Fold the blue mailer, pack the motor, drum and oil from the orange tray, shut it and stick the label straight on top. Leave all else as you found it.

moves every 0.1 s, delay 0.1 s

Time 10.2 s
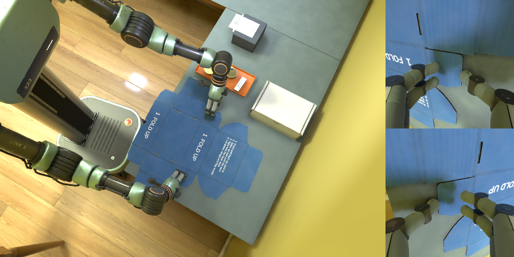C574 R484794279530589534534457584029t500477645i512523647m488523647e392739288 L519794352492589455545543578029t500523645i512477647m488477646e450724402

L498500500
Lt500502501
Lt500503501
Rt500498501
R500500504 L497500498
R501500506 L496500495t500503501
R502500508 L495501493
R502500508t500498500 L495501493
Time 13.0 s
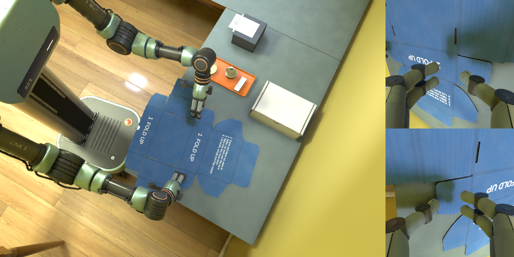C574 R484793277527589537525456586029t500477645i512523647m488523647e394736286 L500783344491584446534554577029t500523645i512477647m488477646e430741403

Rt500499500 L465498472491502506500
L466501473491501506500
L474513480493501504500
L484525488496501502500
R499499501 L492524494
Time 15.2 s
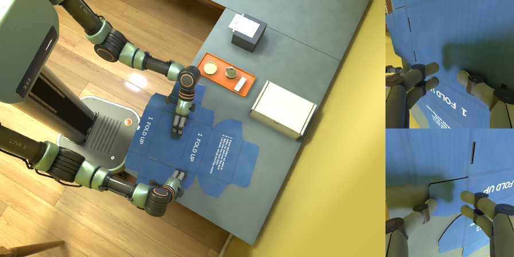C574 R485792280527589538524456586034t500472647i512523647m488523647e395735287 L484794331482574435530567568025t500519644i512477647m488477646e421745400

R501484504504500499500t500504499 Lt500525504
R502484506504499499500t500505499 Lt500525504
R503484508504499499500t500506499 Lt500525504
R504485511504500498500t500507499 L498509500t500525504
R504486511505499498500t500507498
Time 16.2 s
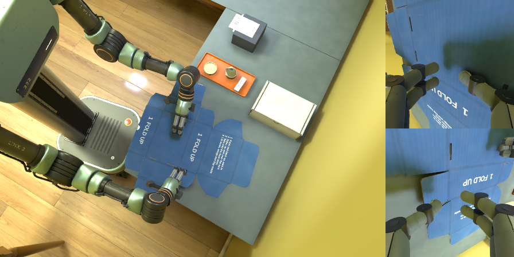C574 R484783279529584546521447582026t500480645i512523647m488523647e394735282 L484793331483574435530567568028t500522644i512477647m488477646e421745399

R498520492501500500500
R500520498
R502518504
R504511513
R506503518
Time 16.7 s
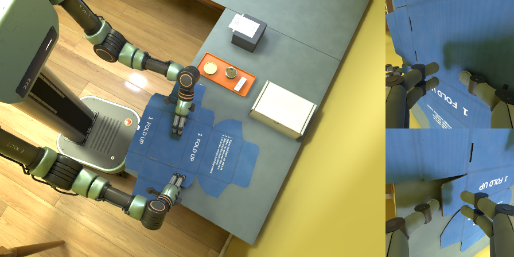C574 R484792277529583547521446582030t500476646i512523647m488523647e395734281 L484793331483574435530567568028t500522644i512477647m488477646e421745399

R505495516501500500500
R505488513502500499500
R504482511504500499500
R505479514506499498500
R507482519507499498500
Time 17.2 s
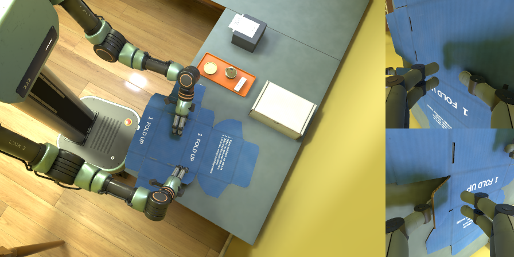C574 R487787285530581551520443579031t500475646i512523647m488523647e396735285 L484793331483574435530567568028t500522644i512477647m488477646e421745399

R508486523507499497500
R509492524507499497500t500502499
R509498525507499498500
R508505524506499498500t500503499
R507511521504499499500
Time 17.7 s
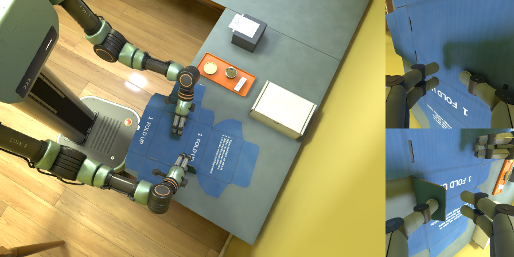C574 R491782296533573560516433572031t500475646i512523647m488523647e398734289 L484793331483574435530567568028t500522644i512477647m488477646e421745399

R506515518
R505516514501500500500
R502515508
R501511505
R501506502
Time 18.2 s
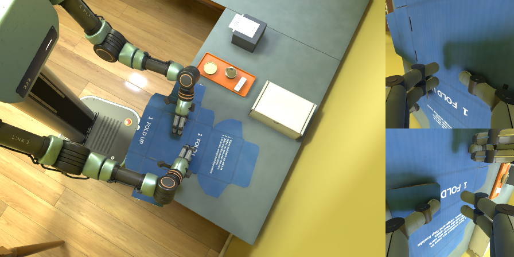C574 R494790305533570563515430570029t500477645i512523647m488523647e401733292 L484793331483574435530567568028t500522644i512477647m488477646e421745399

R499500499t500499501
R489488493
R477478486499500500500t500498501
R467479483497501501500
R463486482495501502500
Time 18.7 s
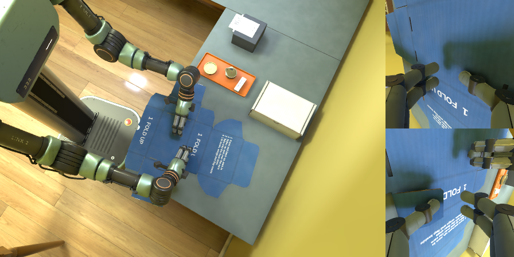C574 R487784302533571562515431571030t500477646i512523647m488523647e391740292 L484793331483574435530567568028t500522644i512477647m488477646e421745399

R466494477493501503500
R469499470492501503500
R472502467492501503500
R473503467492501503500
R474504466491501504500
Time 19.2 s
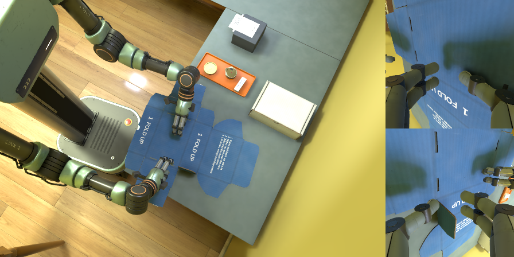C574 R469783287531580551520442579030t500476646i512523647m488523647e377746286 L484793331483574435530567568028t500522644i512477647m488477646e421745399

R475505467492501503500
R475509466493500503500
R476513466495500502500
R477514466496501502500
R478515468496501502500
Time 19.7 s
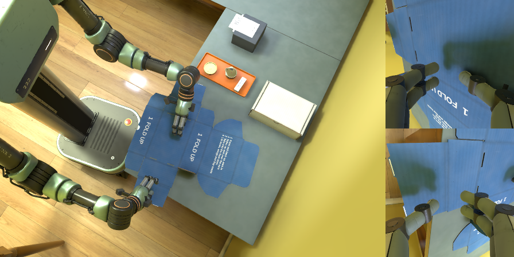C574 R455788269527588540524454585030t500476646i512523647m488523647e366745275 L484793331483574435530567568028t500522644i512477647m488477646e421745399

R487515482
R496514497499500500500
R501511502
R502507503
R502503502
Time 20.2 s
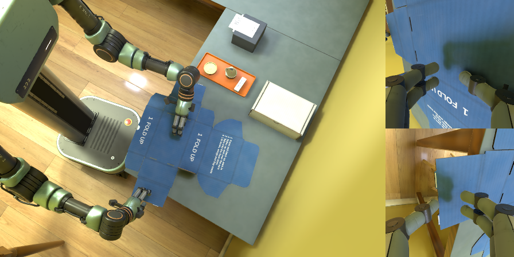C574 R450795263527589537525457587030t500476646i512523647m488523647e363745274 L484793331483574435530567568028t500522644i512477647m488477646e421745399

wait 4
R501500500
hold
hold
hold
R502500502
R502500504
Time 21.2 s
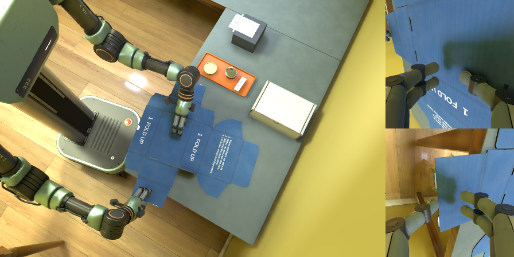C574 R451795263527589537525457587030t500476646i512523647m488523647e363745274 L484793331483574435530567568028t500522644i512477647m488477646e421745399

R502500505
R502500505
R502498504t500502499 Lt500523504
R501495503
R501489502502500500500t500504499
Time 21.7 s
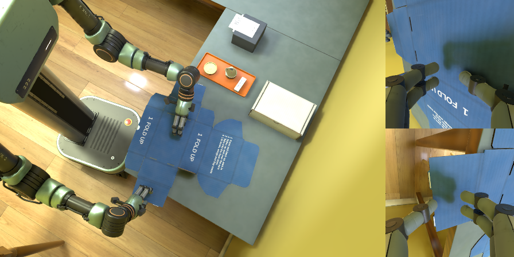C574 R451795265527589537525457587032t500474646i512523647m488523647e364746275 L484793331483574435530567568028t500522644i512477647m488477646e421745399

R501483502503499499500
R502479505504499499500
R503478508504499498500
R505479513505499498500t500505499
R506480517506499498500
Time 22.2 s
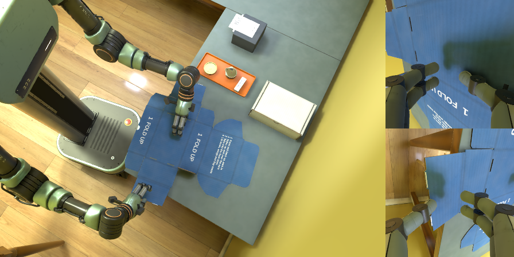C574 R452784267528586542523451584034t500472646i512523647m488523647e363744273 L484793331483574435530567568028t500522644i512477647m488477646e421745399

R508482521506499498500t500507498
R507485525507501499500t500509498
R497488529510508501500t500509498
R483492532514517504500
R473499532516524506500t500499501
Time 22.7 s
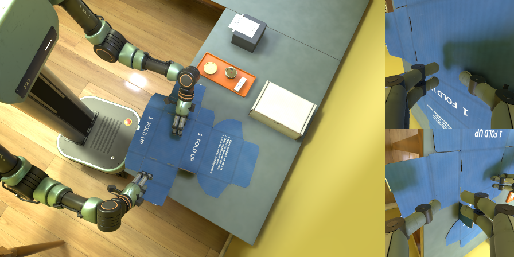C574 R451775280533580550533440573026t500480644i512523647m488523647e358747275 L484793331483574435530567568027t500521644i512477647m488477646e421745399

R468507533517526508500t500496501
R467511535518528508500
R467512536519528508500
R467512537519528508500
R470513537517527508500
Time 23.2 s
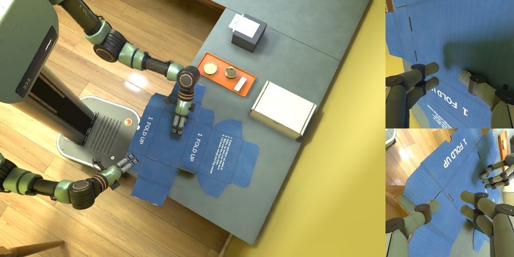C574 R434780299550568553568431524030t500476645i512523647m488523647e328748285 L484793331483574435530567568028t500522644i512477647m488477646e421745399

R482518541513521506500
R494526545509514504500
R503536536504506502500
R508543523
R517530507
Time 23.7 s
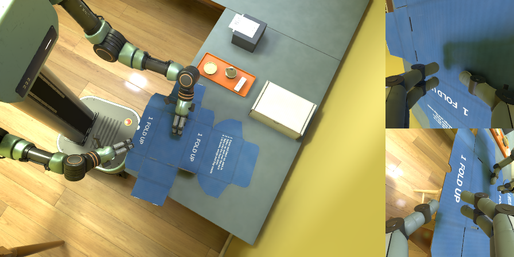C574 R431796319558564550575433498030t500476645i512523647m488523647e323750315 L484793331483574435530567568028t500522644i512477647m488477646e421745399

R525510495
R520493493500500501500
R510483496499499502500
R506476498499499502500t500501500 Lt500522505
R508474498499499503500
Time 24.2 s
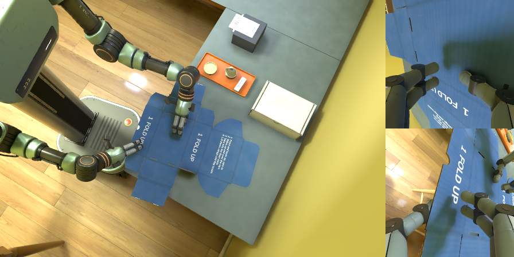C574 R439793317556565550576435499033t500473646i512523647m488523647e331752314 L484793331483574435530567568028t500522644i512477647m488477646e421745399

R513473497499499503500t500503500
R518473496499499503500t500504500
R524475494499498503500t500505499
R528480492499498503500t500507499
R530487491499499503500t500508498 Lt500522504
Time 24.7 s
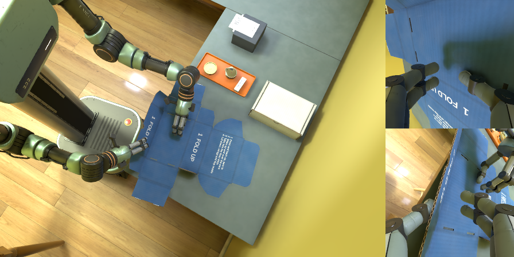C574 R448781314551570551580440502034t500472646i512523647m488523647e345754311 L484793331483574435530567568027t500522645i512477647m488477646e421745399

R533493490499499502500t500509498
R533500490
R530505491499500501500t500508498
R523507493t500508498 Lt500523503
R515506495
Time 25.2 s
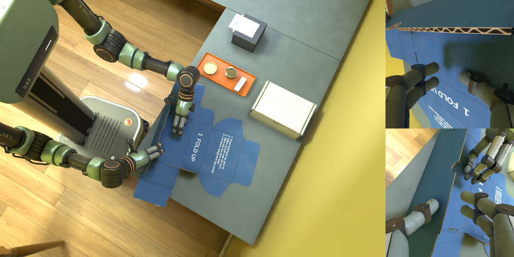C574 R463782309548572550582443504029t500477645i512523647m488523647e361753306 L484793331483574435530567568027t500521645i512477647m488477646e421745399

R507504497
R501501500t500503499
R490494504500500499500t500501500
R478489507
R471491509500500499500t500499500
